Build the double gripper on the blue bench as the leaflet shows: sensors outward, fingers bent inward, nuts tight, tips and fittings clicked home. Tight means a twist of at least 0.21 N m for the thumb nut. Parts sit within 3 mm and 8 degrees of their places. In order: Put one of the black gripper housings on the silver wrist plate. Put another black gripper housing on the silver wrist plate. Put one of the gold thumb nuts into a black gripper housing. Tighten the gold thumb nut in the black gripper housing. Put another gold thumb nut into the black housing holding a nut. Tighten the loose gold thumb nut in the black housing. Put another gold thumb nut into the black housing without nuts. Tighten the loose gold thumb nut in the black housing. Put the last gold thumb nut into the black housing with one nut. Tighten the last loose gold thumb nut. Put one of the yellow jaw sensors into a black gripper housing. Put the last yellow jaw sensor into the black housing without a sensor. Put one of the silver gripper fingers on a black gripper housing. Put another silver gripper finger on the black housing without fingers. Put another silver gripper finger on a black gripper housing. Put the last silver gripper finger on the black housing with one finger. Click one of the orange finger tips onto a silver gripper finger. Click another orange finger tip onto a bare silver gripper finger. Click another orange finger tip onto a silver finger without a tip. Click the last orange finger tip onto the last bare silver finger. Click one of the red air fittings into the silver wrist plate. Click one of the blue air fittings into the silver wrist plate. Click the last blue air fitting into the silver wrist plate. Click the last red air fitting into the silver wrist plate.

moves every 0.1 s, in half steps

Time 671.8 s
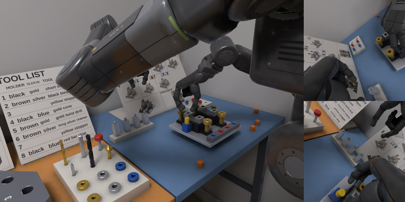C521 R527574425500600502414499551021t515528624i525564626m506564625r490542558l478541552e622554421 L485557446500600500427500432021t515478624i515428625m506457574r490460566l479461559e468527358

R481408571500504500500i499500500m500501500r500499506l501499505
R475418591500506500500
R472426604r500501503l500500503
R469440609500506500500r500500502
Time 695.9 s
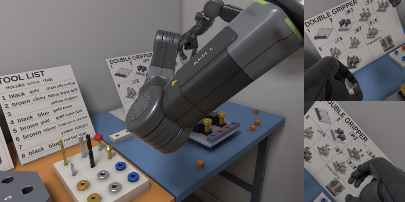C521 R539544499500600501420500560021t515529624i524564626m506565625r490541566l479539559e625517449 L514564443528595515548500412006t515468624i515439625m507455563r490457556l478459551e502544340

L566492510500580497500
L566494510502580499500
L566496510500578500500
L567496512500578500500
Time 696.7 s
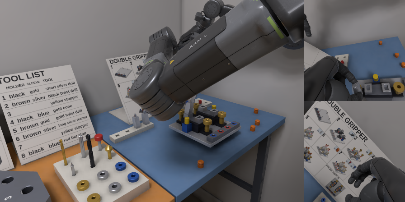C521 R539544499500600501420500560021t515529624i524564626m506565625r490541566l479539559e625517449 L539564446527595482446500416006t515468624i515439625m507455563r490457556l478459551e503537359

L558508507500564500500
L546510506500550500500
L530514501500532500500
L516516500
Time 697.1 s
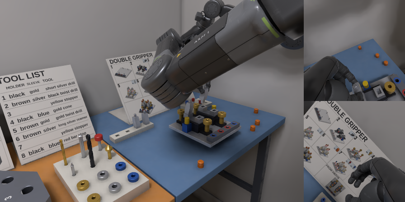C521 R539544500500600501420500560021t515529624i524564626m506565625r490541566l479539559e625517449 L547566447521594475424500435006t515468624i515439625m507455563r490457556l478459551e508535370

L503516497
hold
hold
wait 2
L503500497501500502500
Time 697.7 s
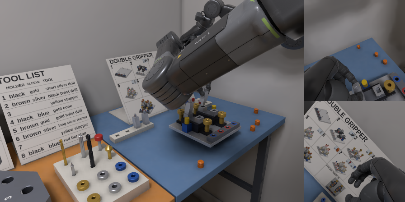C521 R539544499500600501420500560021t515529624i524564626m506565625r490541566l479539559e625517449 L547568447521594474423500436006t515468624i515439625m507455563r490457556l478459551e509536370

L503502495501498502500
L503506495
L502506496501498502500
L502508499
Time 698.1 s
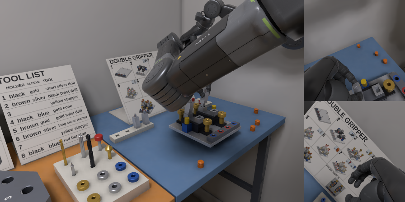C521 R539544499500600501420500560021t515529624i524564626m506565625r490541566l479539559e625517449 L547570446521595475424500435006t515468624i515439625m507455563r490457556l478459551e509537369

L502510499
L502510499
L502510499
L502510499
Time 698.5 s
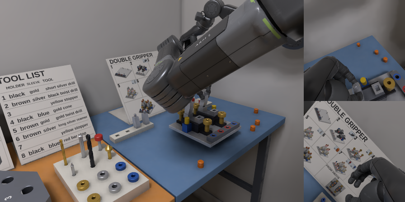C521 R539544499500600501420500560021t515529624i524564626m506565625r490541566l479539559e625517449 L547572447520595476424499435006t515468624i515439625m507455563r490457556l478459551e509537369

L503510497
L503506497
L502502499
hold
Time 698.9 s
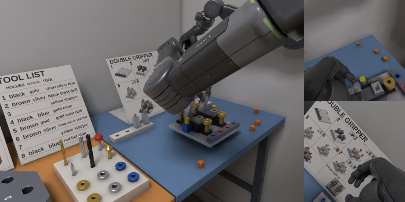C521 R539544499500600501420500560021t515529624i524564626m506565625r490541566l479539559e625517449 L547573446520595476424500435006t515468624i515439625m507455563r490457556l478459551e510538369

hold
hold
L502500499
L503498497t502485495i502514495
Lt501495499i501505499
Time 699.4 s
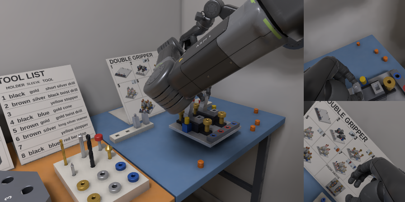C521 R539544499500600501420500560021t515529624i524564626m506565625r490541566l479539559e625517449 L547573446520595476424500435007t515468624i515439625m507455563r490457556l478459551e510538369

Lt500501500i500499500
Lt500501500i500499500
Lt500501500i500498500
Lt500502500i500498500
L502498499t500503500i500497500
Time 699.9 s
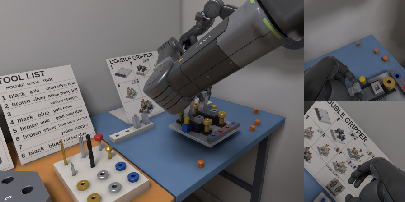C521 R539544499500600501420500560021t515529624i524564626m506565625r490541566l479539559e625517449 L547574446520595476424499435011t515471624i515436625m507455563r490457556l478459551e510538369

Li500498500
Lt500501500m500502503r500502504l500500502
Lm500502507r500501504l500501503
Li499499500m500502508r500502507l501502506
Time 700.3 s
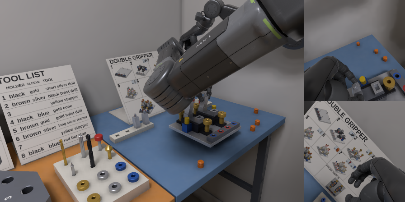C521 R539544499500600501420500560021t515529624i524564626m506565625r490541566l479539559e625517449 L547574446520595476424499435013t515473624i515434626m507457568r490458559l478459554e510538369

Lm500500506
Lm500499504r500500503l500500503
Lm500500502r500500502l500500502
Lm499500502r500500502
hold
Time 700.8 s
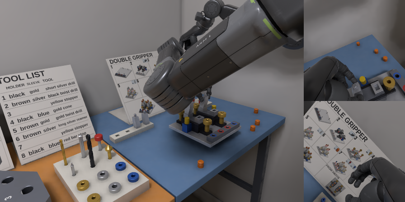C521 R539544499500600501420500560021t515529624i524564626m506565625r490541566l479539559e625517449 L547574446520595476424499435013t515473624i515433626m507457573r490459565l478461558e510538369

L502488499t500502500i500499500r500500502l501500501
L502468499
L497446500
L490432500503500500500m500500501
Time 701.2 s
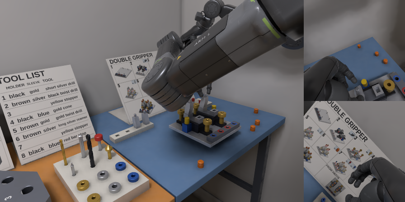C521 R539544499500600501420500560021t515529624i524564626m506565625r490541566l479539559e625517449 L547567447520595476424500435015t515475624i515432626m506457574r490459566l479461559e509536369

L466432503507500505500
L437442506513500510500
L410466507517500514500
L391492510520502517500
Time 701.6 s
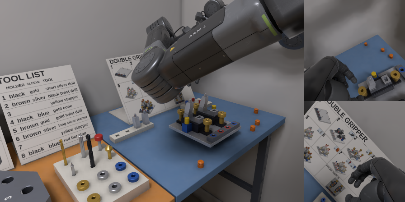C521 R539544499500600501420500560021t515529624i524564626m506565625r490541566l479539559e625517449 L533558448514598484424500435015t515475624i515432626m506457574r490459566l479461559e503531368

L382516512522502521500
L381532513524500519500
L387544511524500519500
L391552510523500518500
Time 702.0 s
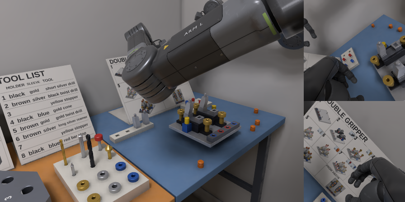C521 R539544499500600501420500560021t515529624i524564626m506565625r490541566l479539559e625517449 L509565451501600500424501436015t515475624i515432626m506457574r490459566l479461559e499529364

L398560509521502519500
L405566508520502517500
L425562507516500516500
L449558504510500509500
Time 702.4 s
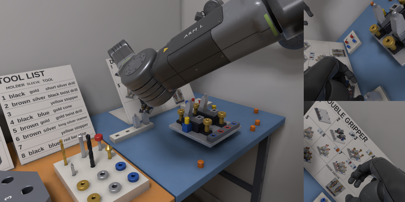C521 R539544499500600501420500560021t515529624i524564626m506565625r490541566l479539559e625517449 L491578454491599511423500436015t515475624i515432626m506457574r490459566l479461559e499530362

L477544504507500505500
L493532501503500503500
L500518500
hold
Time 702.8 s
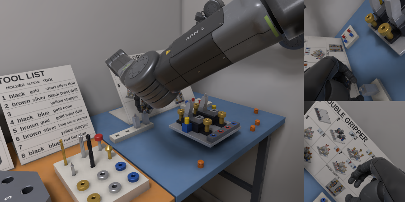C521 R539544499500600501420500560021t515529624i524564626m506565625r490541566l479539559e625517449 L489584454489599513423500436015t515475624i515432626m506457574r490459566l479461559e501532363

hold
hold
L506508501
L507518502501500502500
L507528502
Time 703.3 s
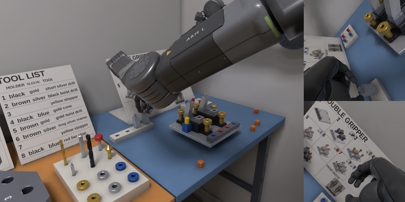C521 R539544499500600501420500560021t515529624i524564626m506565625r490541566l479539559e625517449 L489585454489599513423500436015t515475624i515432626m506457574r490459566l479461559e501532363

L504530502
L503526500
L502518499
hold
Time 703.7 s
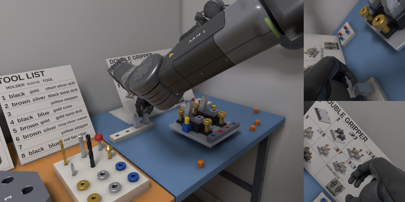C521 R539544499500600501420500560021t515529624i524564626m506565625r490541566l479539559e625517449 L489591455489598514423500436015t515475624i515432626m506457574r490459566l479461559e503534365

hold
L504496499
Lt500495500i500506500
hold
Li500506500
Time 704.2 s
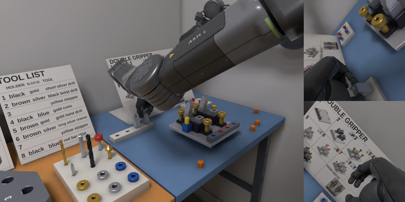C521 R539544499500600501420500560021t515529624i524564626m506565625r490541566l479539559e625517449 L489592455489598514423500436010t515472624i515436626m506457574r490459566l479461559e503534365

Lt500496500i501506500
Lt500501500i501507500
Lt501494498i501508497m500500499r500500499
Lt501485495i502513494m500500497r500500497l500500497
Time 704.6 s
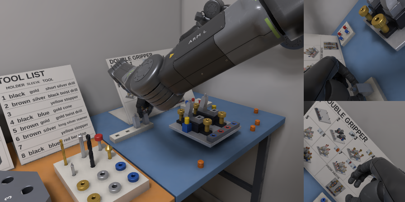C521 R539544499500600501420500560021t515529624i524564626m506565625r490541566l479539559e625517449 L489592455489598514423500436008t515472625i516441626m506457574r490459566l479461559e503534365

Lt502477492i503517492
Lt502479493m500500497r500500497
Lm500500497r500500497l501500498
Li503518493m500500497r500500497l501499498
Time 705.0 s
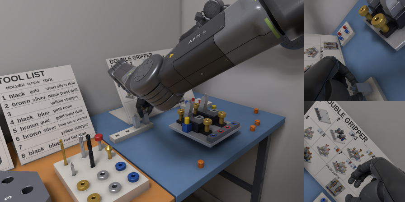C521 R539544499500600501420500560021t515529624i524564626m506565625r490541566l479539559e625517449 L489592455489598514423500436006t515470624i516440625m506457571r490459562l479460556e503534365

Lm500500497r500500497l500499498
Lm500500497r500500497l500500498
L502492499m500500497l500500498
L502474499m500500497r500499497l500499498
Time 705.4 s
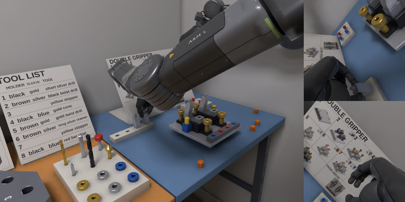C521 R539544499500600501420500560021t515529624i524564626m506565625r490541566l479539559e625517449 L489592455489598514423500436006t515470624i516440625m506456567r490460559l479460554e503534365

L506450498e482484491
L517426496m500500497l500499498
L534412490m500499498r499499499
L558402485
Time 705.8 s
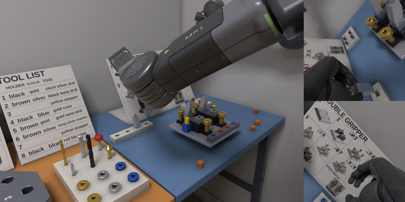C521 R539544499500600501420500560021t515529624i524564626m506565625r490541566l479539559e625517449 L492580454488598514423500436006t515470624i516440625m506456563r490458557l478458551e499531361

L581402479
L598408474
L605414473
L609424472
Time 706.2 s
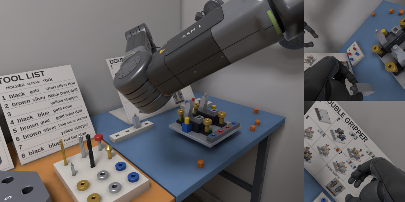C521 R539544499500600500420500560021t515529624i524564626m506565625r490541566l479539559e625517449 L509562449488598514423500436007t515470624i516440625m506455563r490458556l478458551e496530355

L615432472
L623444470
L628454469
L625478469
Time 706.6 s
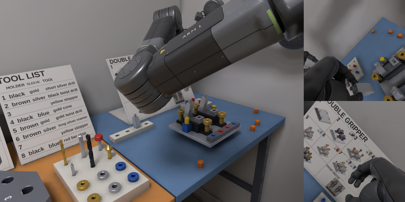C521 R539544499500600501420500560021t515529624i524564626m506565625r490541566l479539559e625517449 L532551444488598514423500436007t515470624i516440625m506455563r490458556l478458551e497531356

L619504468
L599542475
L573566481
L542574488
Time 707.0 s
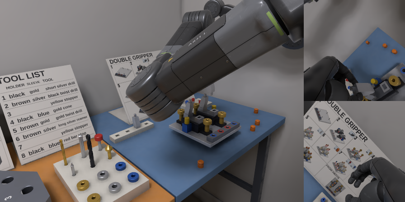C521 R539544499500600501420500560021t515529624i524564626m506565625r490541566l479539559e625517449 L551557439488598513423500436007t515470624i516440625m506455563r490458556l478458551e502537357

L519564495
L506548498
L503530497
L502512499
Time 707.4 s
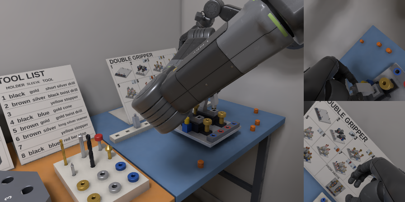C521 R539544499500600501420500560021t515529624i524564626m506565625r490541566l479539559e625517449 L553567439489598513423500436007t515470624i516440625m506455563r490458556l478458551e504542354

L502502499
hold
hold
L503500500
L503502503497498500500
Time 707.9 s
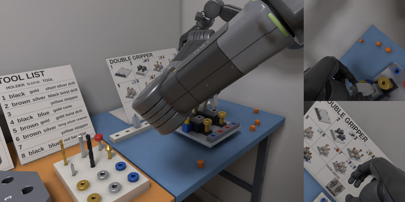C521 R539544499500600501420500560021t515529624i524564626m506565625r490541566l479539559e625517449 L553568439489598514423500436007t515470624i516440625m506455563r490458556l478458551e504542353

L503506503496496498500t504480494i503517494r500499499
L503508503
L503510500
L502510499t502482494i503519493
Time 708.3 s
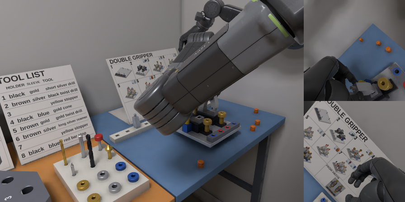C521 R539544499500600501420500560021t515529624i524564626m506565625r490541566l479539559e625517449 L554570439489599512424500435006t516469624i516439625m506455563r490457556l478458551e505542354

L502510496
L502514496
L502512499
L502510499
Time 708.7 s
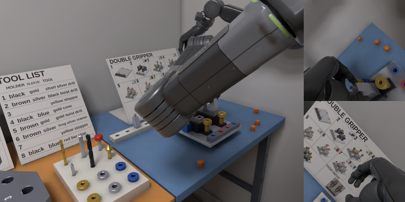C521 R539544499500600501420500560021t515529624i524564626m506565625r490541566l479539559e625517449 L553573439489599511424499435006t516469624i515439625m506455563r490457556l478458551e505543353

L503506500
hold
L503502497
hold
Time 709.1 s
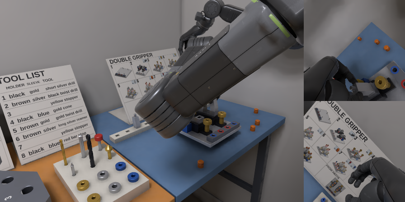C521 R539544499500600501420500560021t515529624i524564626m506565625r490541566l479539559e625517449 L553573439489599512424500435006t515469624i515440625m506455563r490457556l478458551e506543353

hold
L503498500
hold
hold
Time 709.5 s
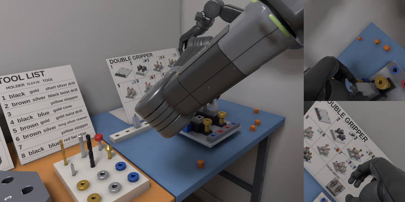C521 R539544499500600501420500560021t515529624i524564626m506565625r490541566l479539559e625517449 L553573439489599512424499435006t515469624i515440625m506455563r490457556l478458551e506543353

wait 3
Lt501491498i502510497
Lt499500500i500501500
Lt500501500i500499500
Lt500501500i499498500
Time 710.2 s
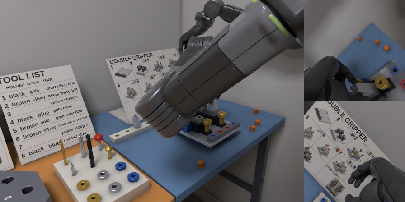C521 R539544499500600501420500560021t515529624i524564626m506565625r490541566l479539559e625517449 L554573439489599512424499435009t515471624i515439626m506455563r490457556l478458551e506543353

Lt501501500i500498500
Lt501502500i500497500
Lt501503500
Lt500502500
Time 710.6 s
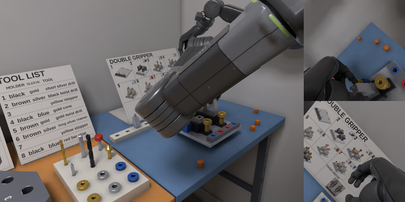C521 R539544499500600501420500560021t515529624i524564626m506565625r490541566l479539559e625517449 L554573439489599512424499435013t516473624i515435626m506455563r490457556l478458551e506543353

Li500498500m500500501r500500501l500500501
Lt499499500m500500502r500501504l500501504
Lm500501507l501503504
Lm500501504r500502506l500501504
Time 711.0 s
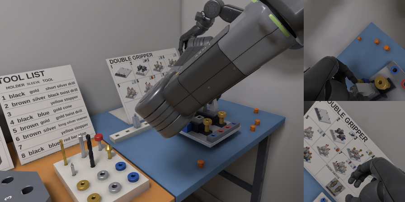C521 R539544499500600501420500560021t515529624i524564626m506565625r490541566l479539559e625517449 L554573439489599512424499435013t515473624i515433626m506456568r490458560l479461554e506543353

Lm500502505r500500504l500500502
Lm500501504r500500503l500500502
Lr500500502
Lm500500502r500500502l501500502
Lm500499502r500500502
